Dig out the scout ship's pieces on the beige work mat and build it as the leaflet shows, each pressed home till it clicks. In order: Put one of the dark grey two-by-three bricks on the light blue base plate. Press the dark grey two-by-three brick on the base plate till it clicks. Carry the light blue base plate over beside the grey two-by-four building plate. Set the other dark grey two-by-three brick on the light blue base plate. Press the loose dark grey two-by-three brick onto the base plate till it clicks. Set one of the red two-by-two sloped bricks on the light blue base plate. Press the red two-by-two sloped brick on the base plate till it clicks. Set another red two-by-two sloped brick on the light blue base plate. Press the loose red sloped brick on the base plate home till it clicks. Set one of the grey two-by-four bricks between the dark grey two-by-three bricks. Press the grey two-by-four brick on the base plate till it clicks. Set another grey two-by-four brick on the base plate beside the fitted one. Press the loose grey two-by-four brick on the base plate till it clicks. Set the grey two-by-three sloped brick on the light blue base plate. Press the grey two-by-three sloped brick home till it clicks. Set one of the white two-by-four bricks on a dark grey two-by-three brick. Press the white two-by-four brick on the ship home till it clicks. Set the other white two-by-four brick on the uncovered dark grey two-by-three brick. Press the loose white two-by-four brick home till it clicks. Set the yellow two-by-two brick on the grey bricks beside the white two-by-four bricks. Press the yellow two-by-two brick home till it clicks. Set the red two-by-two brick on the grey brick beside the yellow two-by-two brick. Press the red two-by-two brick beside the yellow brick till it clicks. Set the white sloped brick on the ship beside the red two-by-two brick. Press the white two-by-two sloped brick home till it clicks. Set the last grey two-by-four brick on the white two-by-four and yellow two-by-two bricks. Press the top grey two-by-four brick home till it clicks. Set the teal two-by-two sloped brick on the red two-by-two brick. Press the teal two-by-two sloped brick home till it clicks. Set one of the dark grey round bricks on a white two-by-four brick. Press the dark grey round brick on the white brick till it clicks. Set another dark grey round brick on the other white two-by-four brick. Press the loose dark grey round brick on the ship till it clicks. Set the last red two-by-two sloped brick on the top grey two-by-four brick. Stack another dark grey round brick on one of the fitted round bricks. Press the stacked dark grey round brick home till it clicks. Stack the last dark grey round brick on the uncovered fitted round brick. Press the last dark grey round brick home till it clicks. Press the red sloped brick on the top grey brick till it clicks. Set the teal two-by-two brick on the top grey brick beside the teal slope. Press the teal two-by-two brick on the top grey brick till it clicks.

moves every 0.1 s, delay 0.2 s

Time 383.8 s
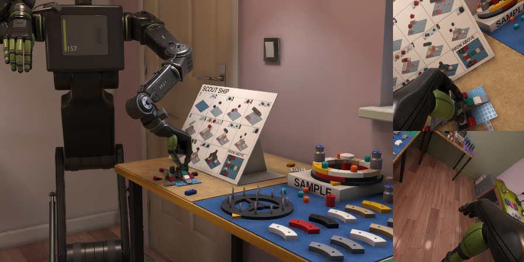C510 R380515609500600500522500402096t515488623i521606624m504606625r487607622l472604602e305496648 L490591623514599495416509447000t516462623i516444624m507455563r490458556l478459552e486512676

L499500500501501496500
L497500500503501492500i502511496r500499499l500499499
L496500500504502490500t501490497i502511496m500500499
L496500500504502490500
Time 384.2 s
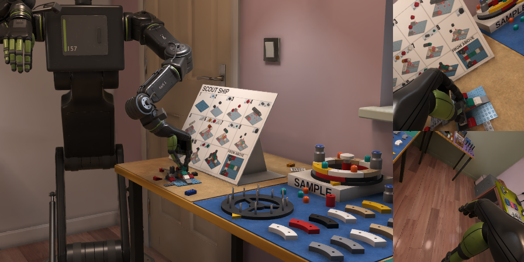C510 R381515609500600500522500402096t515488623i521606624m504606625r487607622l472604602e306496648 L490591623518598496416513448000t516462623i516445625m507455563r489458557l478458552e483513674

L496500500504502490500
L496500500504502491500
L497501501504502491500i502513495
L498501501503502491500
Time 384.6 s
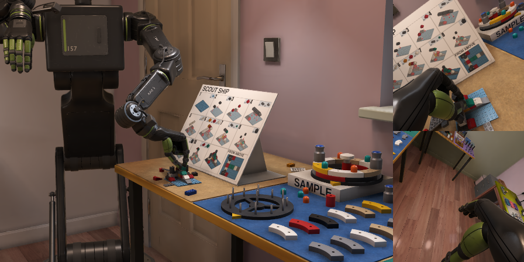C510 R380515609500600500522500402096t515488623i521606624m504606625r487607622l472604602e306496648 L488591623532595502417529452000t516461623i517445625m507455563r490457556l478458551e473516672

L499500501502501494500
hold
Lt501489496
hold
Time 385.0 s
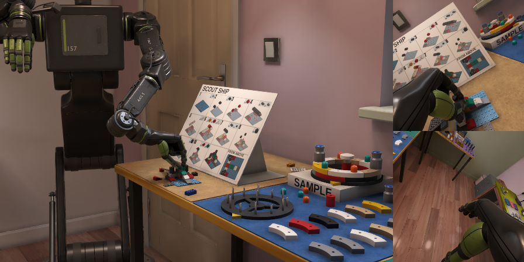C510 R380515609500600500522500402096t515488623i521606624m504606625r487607622l472604602e305496648 L488591622542591505420539455000t516461623i517445625m507455563r490457556l478458551e467518671

hold
L500500502498500498500
L499500502497500497500
L498500502497499497500
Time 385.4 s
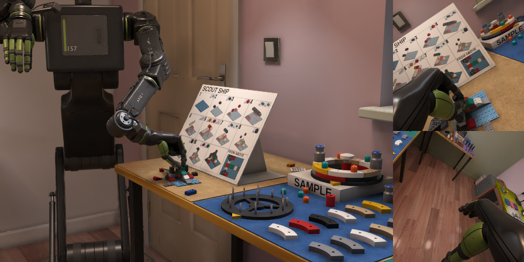C510 R380515609500600500522500402096t515488623i521606624m504606625r487607622l472604602e305496648 L488591622542591505420539455000t516461623i517445625m507455563r490457556l478458551e467519671

L498500502497499497500
L499500502498500498500
hold
hold
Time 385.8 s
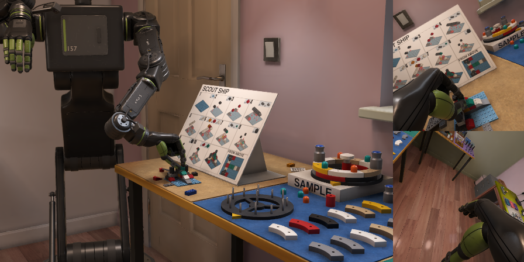C510 R380515609500600500522500402096t515488623i521606624m504606625r487607622l472604602e305496648 L487591622547588501422542453000t516461623i517445625m507455563r490457556l478458551e465520671

Lt501490497
L500500501t500495498i501508497m500500502r500501502l500501501
Lt500504500i500498499m499501507r500502507l501502505
Lt499509501i499492500r500502506l501503506
Lt499510502i498491501m499501509l501502507
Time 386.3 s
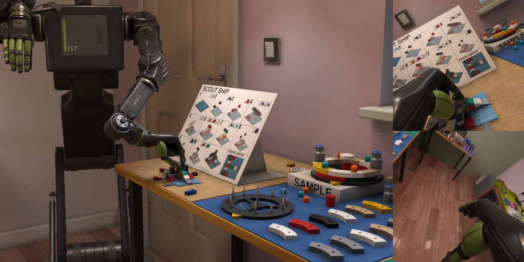C510 R380515609500600500522500402096t515488623i521606624m504606625r487607622l472604602e305496648 L487591622547588501422542453000t516461623i516444625m507455563r490457556l478458551e465520671

Li498491501r500500502
Lr500500502l500500502
L500498501t500501500i500499500r500500502l500500501
L500497501500500501500i500501500m500500501r500500502
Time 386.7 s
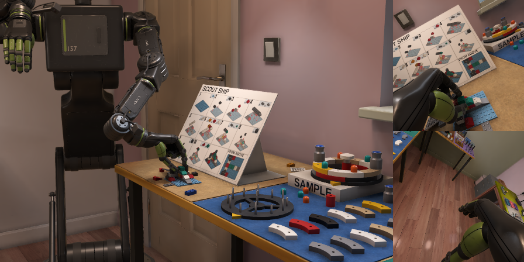C510 R380515609500600500522500402096t515488623i521606624m504606625r487607622l472604602e305496648 L487592622547588501422542453010t515470625i515435626m506457573r490459563l479461559e465520671

L500495500499499507500r500500502
L501494500499498513500e522485498
L501493500500498516500
L500494501500499516500
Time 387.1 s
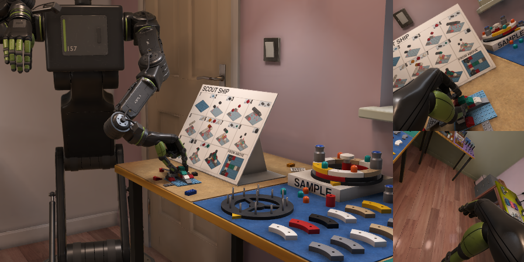C510 R380515609500600500522500402096t515488623i521606624m504606625r487607622l472604602e305496648 L487591622541591501420536452010t515471624i515435625m506457574r490459565l478461559e470517671

L500495501499498516500
L500496500499498516500
L501496500500498517500
L501497500500499516500
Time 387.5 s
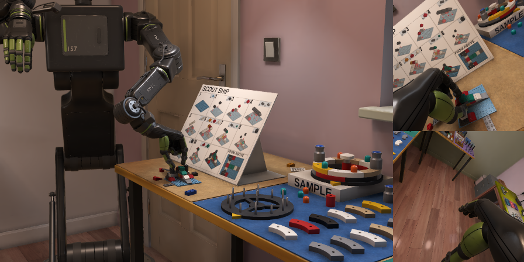C510 R381515609500600500522500402096t515488623i521606624m504606625r487607622l472604602e305496648 L486589622518598500415516449010t515471624i515435625m506457574r490459565l478461559e481512673

L501498500499499509500
hold
L499498501500500500500
hold
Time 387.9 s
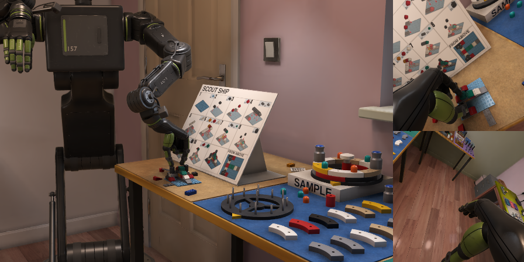C510 R381515609500600500522500402096t515488623i521606624m504606625r487607622l472604602e305496648 L485589621500600500415500448010t515471624i515435625m506457574r490459565l478461559e485511675

L500499501
L501501502
L501503501
L499509499
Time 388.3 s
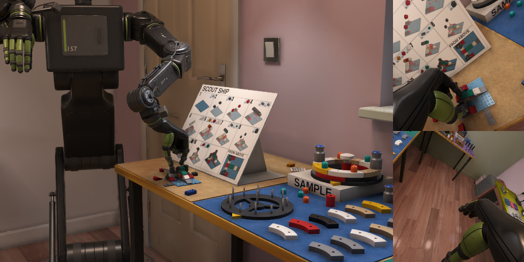C510 R380515609500600500522500402096t515488623i521606624m504606625r487607622l472604602e305496648 L485589621500600500415500448010t515471624i515435625m506457574r490459565l478461559e485511675

L496514498
L496516499
L496519500
L497519503
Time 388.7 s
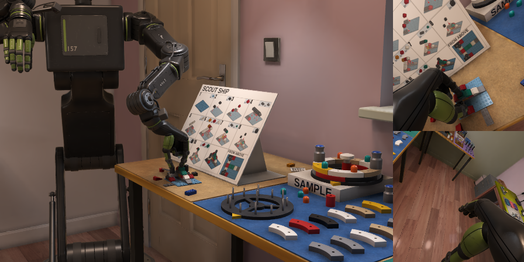C510 R380515609500600499522499402096t515488623i521606624m504606625r487607622l472604602e306496648 L485590620502600500415502447010t515471624i515435625m506457575r490459565l478461559e481512673

L498518505i500501501
L500510505
L500501504
L500495503e509493502
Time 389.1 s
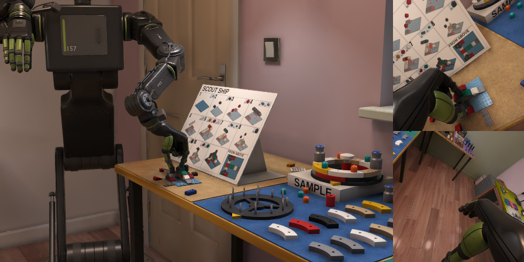C510 R380515609500600499522499402096t515488623i521606624m504606625r487607622l472604602e306496648 L485590621504600500415503447009t515471624i515437625m506457575r490459565l478461559e482512674

L500491503
L501491503
hold
hold
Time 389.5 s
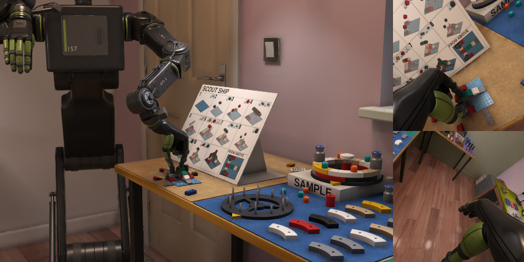C510 R381515608500600500522500402096t515488623i521606624m504606625r487607622l472604602e305496648 L485588621501600500415501448010t515471624i515436626m506457575r490459565l478461559e485510674

hold
L499501502
L498502503
L498502503
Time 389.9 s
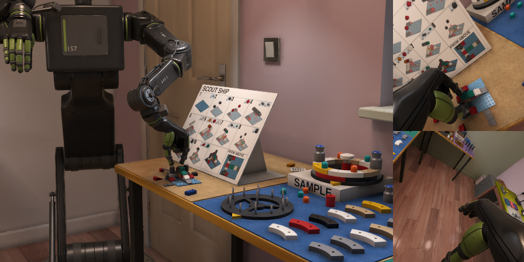C510 R380515609500600500522500402096t515488623i521606624m504606625r487607622l472604602e305496648 L485588621500600500415500448010t515471624i515436626m506457575r490459565l478461559e486510674

L499503502
L498509501
L497515501
L496518501
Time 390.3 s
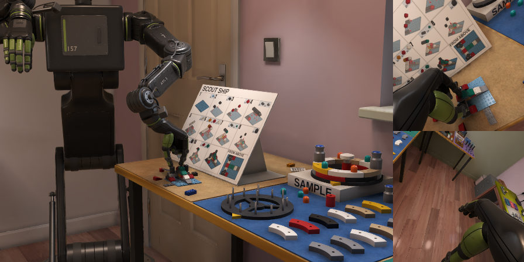C510 R381515609500600500522500402096t515488623i521606624m504606625r487607622l472604602e305496648 L485590622500600500415500448010t515471624i515436626m506457575r490459565l478461559e485511674

L496521502
L497522504
L498520506
L502501498500500501500i500499501
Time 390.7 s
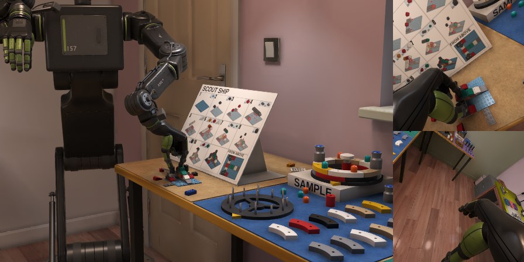C510 R380515610500600499522499402096t515488623i521606624m504606625r487607622l472604602e306496648 L485590622504600500415503447010t515471624i515436625m506457575r490459565l478461559e482512674

Li499497501
hold
hold
hold
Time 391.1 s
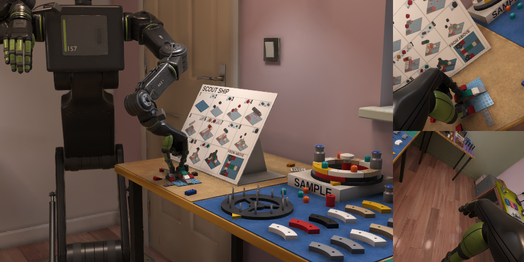C510 R381515608500600500522500402096t515488623i521606624m504606625r487607622l472604602e306496648 L485590620504600500415504447010t515471624i515436625m506457575r490459566l478461559e482512673

hold
L500495502t500512500i500485500
L499489503t500520500i500474500
L498483505i500478500
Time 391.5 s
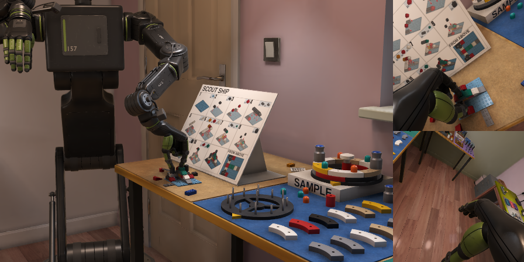C510 R380515609500600500522500402096t515488623i521606624m504606625r487607622l472604602e305496648 L485590621504600500415503447010t515471624i515436625m506457575r490459566l478461559e483512674

L496479508i500491500
L493471512500500501500i500501500
L490465516i500503500
L489462517499500501500e518481505
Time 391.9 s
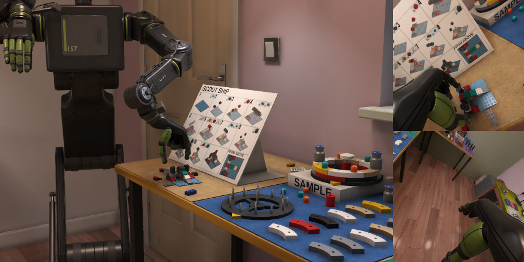C510 R381515609500600500522500402096t515488623i521606624m504606625r487607622l472604602e305496648 L483583623503600500415502447040t515490625i515413625m506457575r490459566l478461559e489508676

L490463516e515477503
L492469513500500501500e510478501
L494478510501500502500e505482499
L497488505e502488499
